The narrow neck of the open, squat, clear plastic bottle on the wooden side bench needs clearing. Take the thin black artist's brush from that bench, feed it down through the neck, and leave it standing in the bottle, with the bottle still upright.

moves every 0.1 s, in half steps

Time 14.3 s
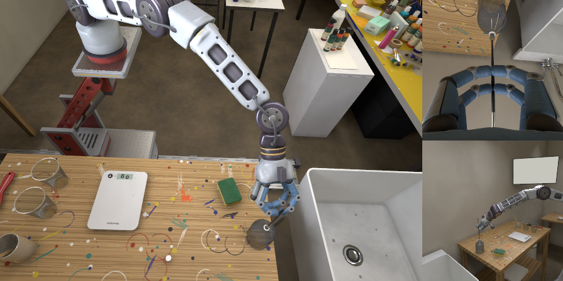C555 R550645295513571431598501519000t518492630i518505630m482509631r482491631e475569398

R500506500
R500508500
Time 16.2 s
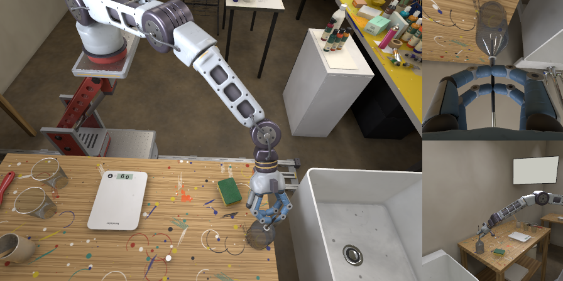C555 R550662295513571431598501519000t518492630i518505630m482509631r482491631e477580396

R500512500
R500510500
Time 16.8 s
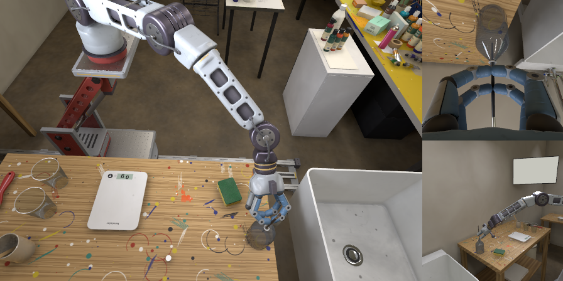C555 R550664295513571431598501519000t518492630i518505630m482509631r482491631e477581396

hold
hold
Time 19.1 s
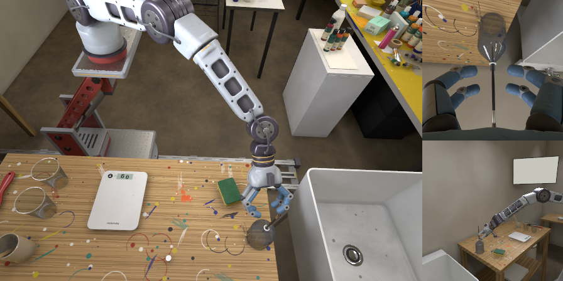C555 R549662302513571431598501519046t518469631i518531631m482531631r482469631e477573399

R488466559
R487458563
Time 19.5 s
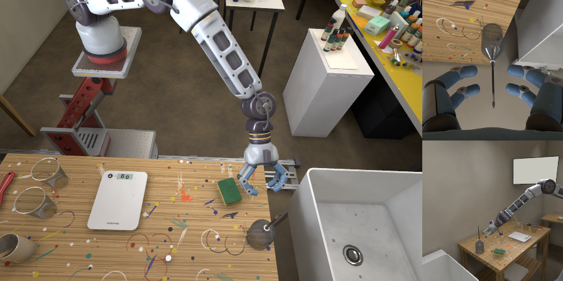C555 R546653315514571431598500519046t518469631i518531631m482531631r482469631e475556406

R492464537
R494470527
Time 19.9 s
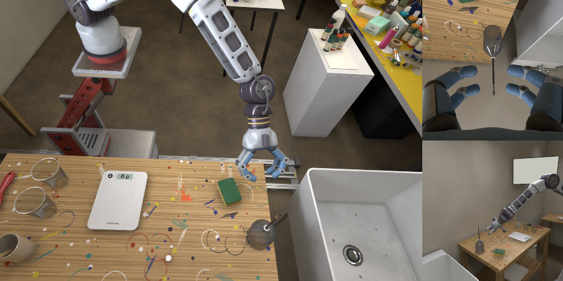C555 R545647321513571431598500519046t518469631i518531631m482531631r482469631e474548410

hold
R500500500
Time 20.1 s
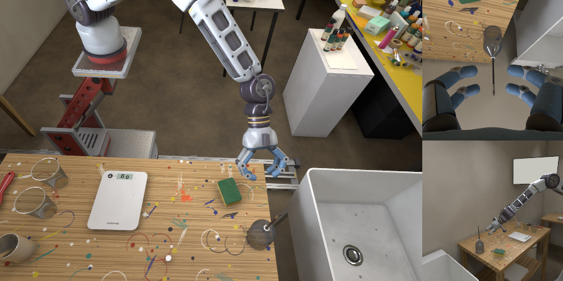C555 R545647321513571431598501519046t518469631i518531631m482531631r482469631e474548410

hold
hold
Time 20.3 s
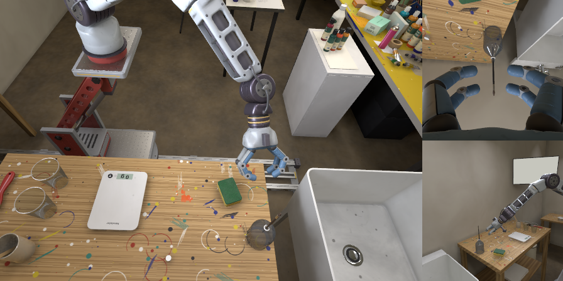C555 R545647321513571431598501519046t518469631i518531631m482531631r482469631e474548410

hold
hold
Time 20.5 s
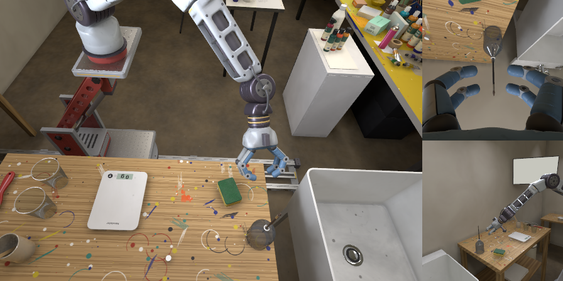C555 R545647321513571431598501519046t518469631i518531631m482531631r482469631e474548410

hold
hold
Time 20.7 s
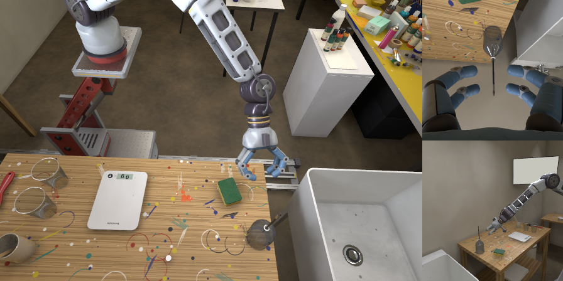C555 R545647321513571431598501519046t518469631i518531631m482531631r482469631e474548410

done
